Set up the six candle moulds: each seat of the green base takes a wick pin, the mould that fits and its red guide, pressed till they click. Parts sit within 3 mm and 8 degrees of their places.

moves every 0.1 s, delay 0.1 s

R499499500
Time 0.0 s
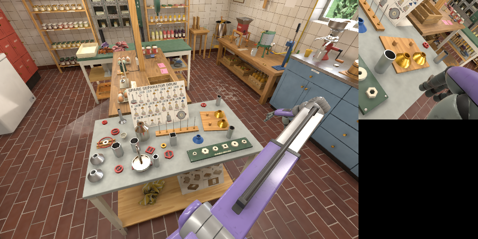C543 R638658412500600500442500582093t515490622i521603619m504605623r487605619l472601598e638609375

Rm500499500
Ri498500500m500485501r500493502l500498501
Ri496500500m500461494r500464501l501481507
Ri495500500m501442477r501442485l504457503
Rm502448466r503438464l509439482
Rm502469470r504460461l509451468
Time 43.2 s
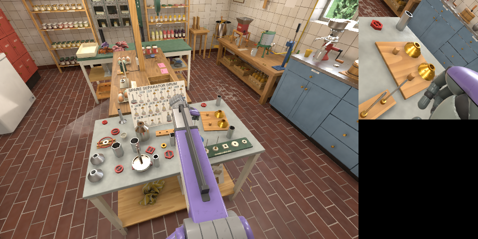C543 R516672441501600499582500558000t517534604i518562604m506536587r492532578l482533570e500622397

R466500523501485501500
R476504516501489501500
R488504508
hold
R500499499501499500500
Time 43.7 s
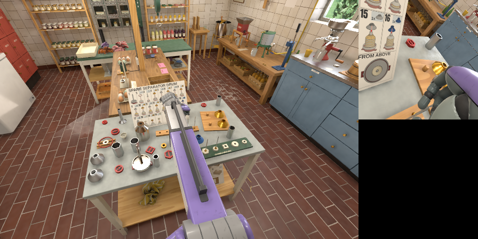C543 R505673448500600500571500570000t517534604i518562604m506536587r492532578l482533570e494623401

R500499499
hold
R501504499
R501511498
R501516498
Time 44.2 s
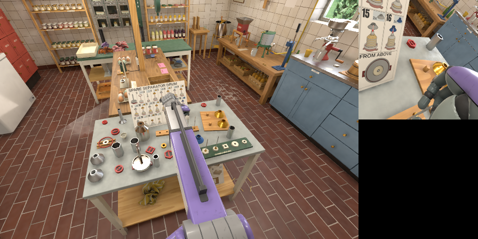C543 R505675448500600500570500571000t517534604i518562604m506536587r492532578l482533570e494625401

R501518499
R501516500
R501512500
R500507499
R500503499
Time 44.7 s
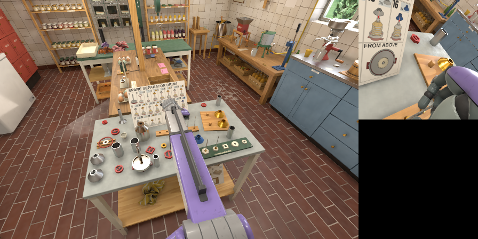C543 R505682448500600500570499571000t517534604i518562604m506536587r492532578l482533570e494631401

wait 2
Rt500503500i500497500
Rt500505500i500496500
Ri500496499
Ri501495499
Ri501495499
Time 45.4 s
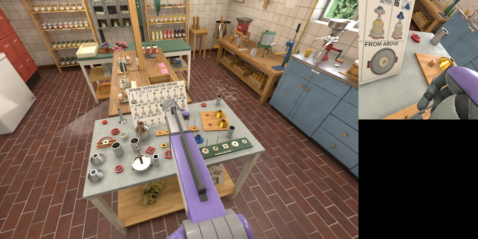C543 R505683448500600500570500571000t517538604i519558604m506536587r492532578l482533570e494631401

Rt500501500i501495499
Rt500499499i500499499
Rt501501498i500498498m500499498r500499498l501500499
Rt501502497i500498498m500498496r500499496l501499496
Rt501504498i501496498m500498496l502499496
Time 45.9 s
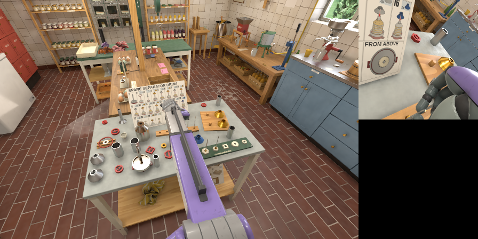C543 R505683448500600500570500571000t518538604i519555603m506536586r492531578l482532570e494631401

R501497499m500498496r500499496l501499496
R501494499m500498496r500499496l501499496
R501493499t500504498m500498496r500499496l501499496
Rm500499496r500499496l501500496
R500498500m500499496r500499496l501500497
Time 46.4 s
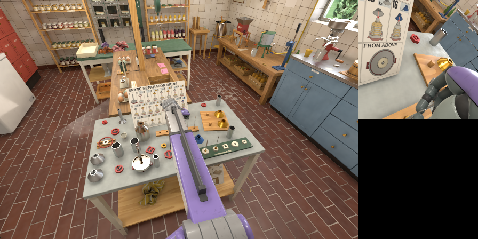C543 R506681448500600500571500571000t518539603i520554603m506533580r492530572l483531563e494629400

hold
Rm500500497r500499496l500500498
R501498499
R501489499m500500497r500500497
R500480499
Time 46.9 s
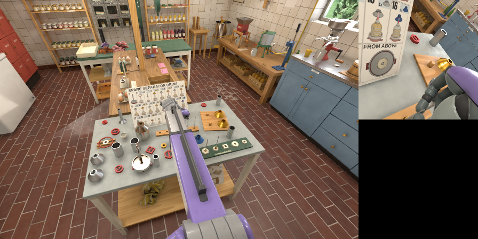C543 R506680448500600500570500571000t517539603i520554603m506532575r492528567l483531559e494628400

R500475500
R500478500
R501486500r500501498
hold
hold
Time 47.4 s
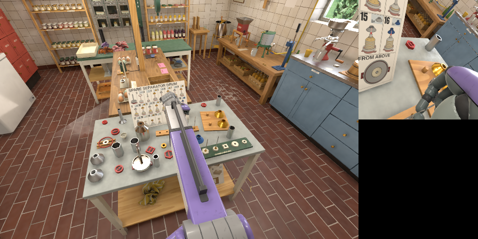C543 R505671448500600500570499571000t517539603i520554603m506532573r492529566l483531558e494621401

R500499499
hold
hold
R501495499
R501490499
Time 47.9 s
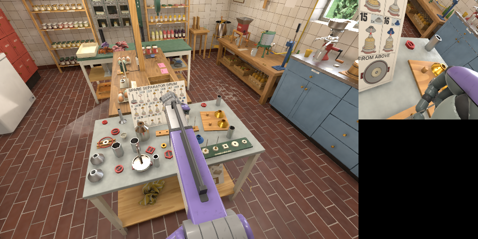C543 R505671448500600500570500571000t517539603i520554603m506532573r492529566l483531558e494621401

R503482498
R506474497
R514467493500496500500
R522464488500491500500
R532469483500486500500
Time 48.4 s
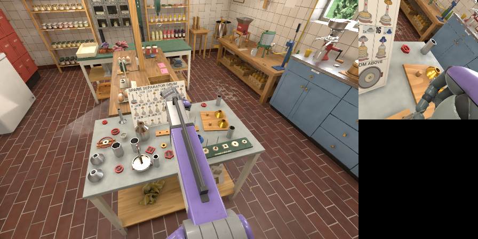C543 R509659446500600500568500574000t517539603i520554603m506532573r492529566l483531558e500610397

R539477480499483500500
R544487477500481500500
R546495476500480500500
R547501475500480500500
R547504476500481500500
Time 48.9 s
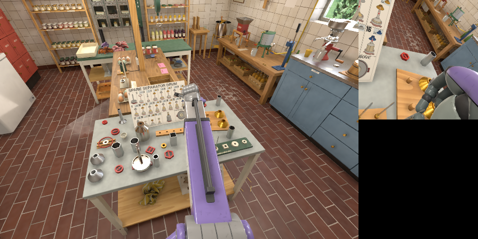C543 R530651435500600500541500591000t517539603i520554603m506532573r492529566l483531558e525605382

R548508475500481500500
R548510475500481500500
R548512475500480500500
R547514476500480500500
R546518476500480500500
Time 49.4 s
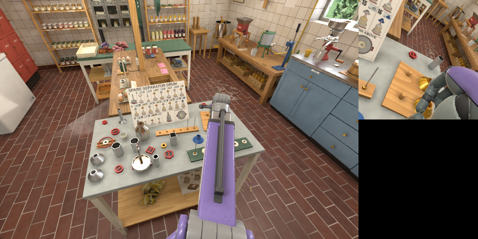C543 R555656423500600500507500600000t517539603i520554603m506532573r492529566l483531558e553610370

R544522477500481500500
R540526479500482499500
R533530482499485499500
R524529488499490500500t501504499m500501499r499500498
R515525492500495500500
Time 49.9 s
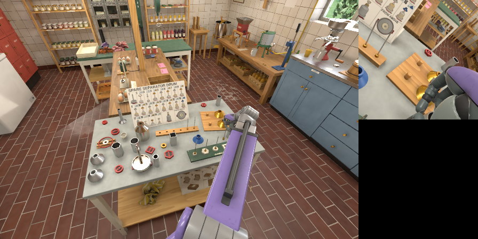C543 R575670412500600500477500597000t517539603i520554603m506532573r492529566l483531558e574621364

R507518496
R502511498
R500504500
hold
hold
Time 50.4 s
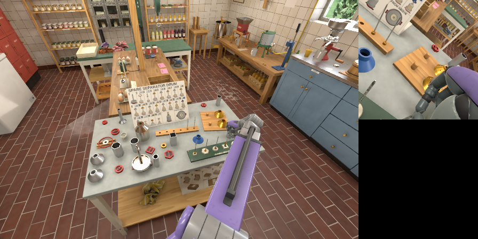C543 R578677411500600500474500597000t517539604i520554603m506533572r492529566l483531558e576626363

hold
hold
hold
hold
R499500500
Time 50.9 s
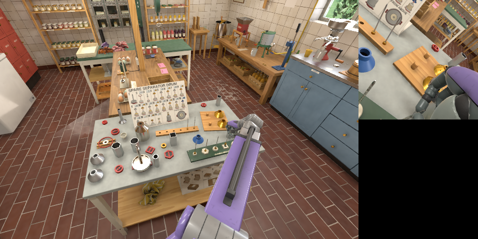C543 R578677411500600500474500597000t517539604i520554603m506533572r492529566l483531558e576626363

hold
hold
R499499499
hold
R500500499
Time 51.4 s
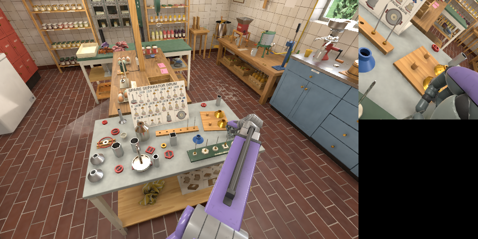C543 R577677411500600500474500597000t517539604i520554603m506533572r492529566l483531558e576626363

R501502499
R501503498
R501503498
R501505499
R500506499
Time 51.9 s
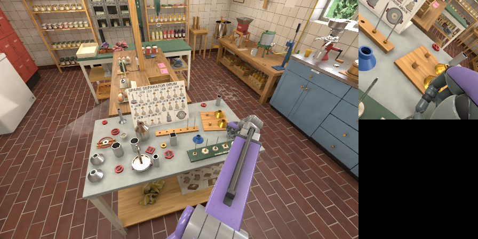C543 R578678410500600500474500597000t517539604i520554603m506533572r492529566l483531558e576627363

Rt502504497
R500501500
R500500500
hold
hold
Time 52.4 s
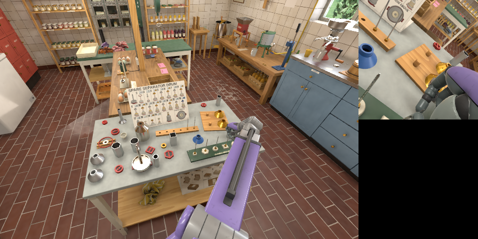C543 R578680410500600500474500597000t519539603i520554603m506533572r492529566l483531558e576628363

R500502500
R500505500t500503499i500498499r500500499
R499504500t500501500i500499500
Rt500499500i500501500r499500500l499500500
Rr499500500l499500500
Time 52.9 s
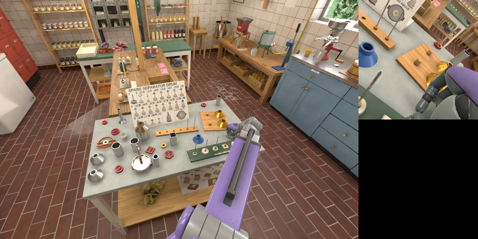C543 R578681410500600500474500597000t518539604i520554603m507533572r492529566l483531558e576629363

Rt500499499i500501500r500500499l501500500
Rt500499500i500501500r501500500l501500500
Rt501497501i500503501
Rt500494501i499507501m500501503r500500503l500500504
Rt500496500i499506501m500502508r499501507
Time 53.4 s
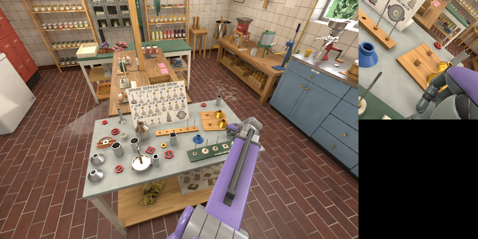C543 R578681410500600500474500597000t519536604i520557604m507533572r492529566l482531558e576629363

Rt499498500m500502511l500501509
R500498499t499501500i499501500m500500507r499501506l500501505
R500486500m500501505r500501504l500502505
R496475502m500501503r500501503l500501502
R481476512500501500500m500501503r500501503l500501502
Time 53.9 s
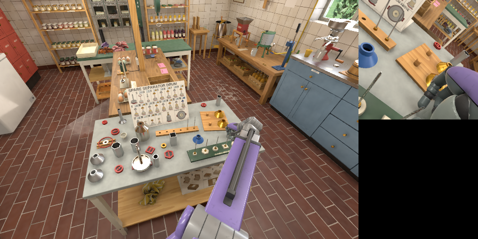C543 R578678410500600500474500597000t518534604i518562604m507535583r491531575l482532566e576625363

R465485523500503500500m500501503l500500502
R457493529500504500500l500500504
R454498530500504500500
R454500530500503500500
R454500530500503500500
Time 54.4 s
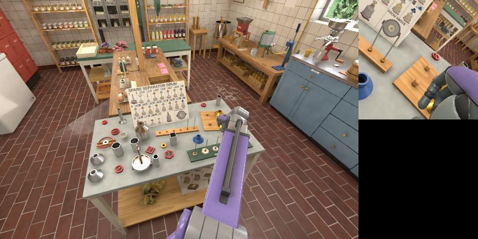C543 R559672423500600500480500598000t517534604i518562604m507536587r491531578l482532570e558622374

R454499530501504500500
R454499531501504501500
R455498530501504501500
R455497530501503500500
R454496530500503500500
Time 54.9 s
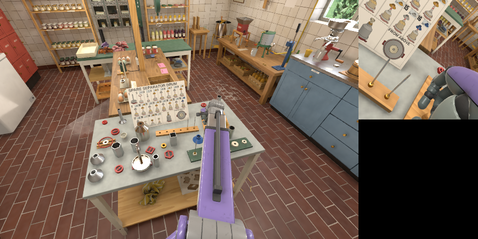C543 R536672439500600500486500599000t518534604i518562604m507536587r491531578l482532570e538622388

R456497529500504501500
R464501524
R474505516501502500500
R487504508
hold
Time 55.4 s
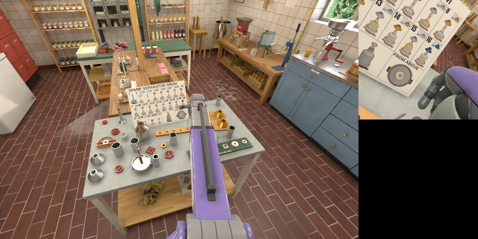C543 R518673451500600499491501600000t518534604i518562604m507536587r491531578l482532570e523622399

hold
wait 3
R501499499
hold
hold
hold
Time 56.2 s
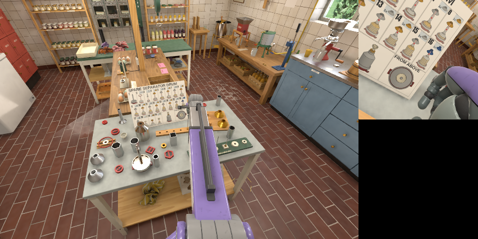C543 R517673451500600500491500600000t518534604i518562604m507536587r491531578l482532570e524623398

R501507499
R501515499
R501518499
R501517500
R501514499
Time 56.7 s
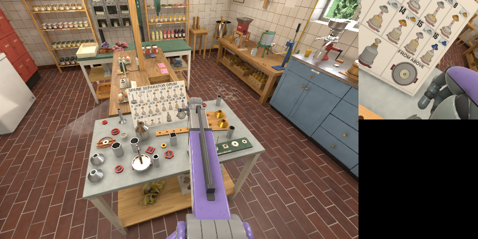C543 R518680451500600500491500600000t518534604i518562604m507536587r491531578l482532570e524628398

R500510499
R500505499
hold
hold
Rt500503500i500497500
Rt500505500i501496499
